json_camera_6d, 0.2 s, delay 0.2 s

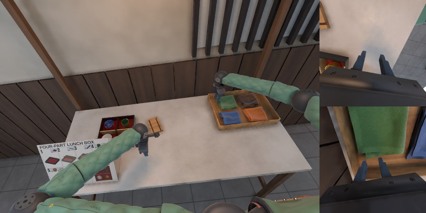R 456 -68 1372, 10 67 73, 21 71 -68, 33. L -82 267 1039, 10 66 74, 6 74 -67, 39. Base. Camera 1878, -10 -66 -74
{"right": {"position": [0.456, -0.068, 1.372], "rotation": [0.971, -0.227, 0.071, 0.214, 0.705, -0.676], "gripper": 0.033}, "left": {"position": [-0.082, 0.267, 1.039], "rotation": [0.993, -0.116, -0.034, 0.063, 0.739, -0.670], "gripper": 0.039}, "base": [0.000, 0.000, 0.000]}

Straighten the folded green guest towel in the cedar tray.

{"right": {"position": [0.458, -0.066, 1.373], "rotation": [0.971, -0.227, 0.069, 0.213, 0.709, -0.672], "gripper": 0.033}, "left": {"position": [-0.081, 0.267, 1.038], "rotation": [0.993, -0.116, -0.035, 0.063, 0.740, -0.670], "gripper": 0.039}, "base": [0.000, 0.000, 0.000]}
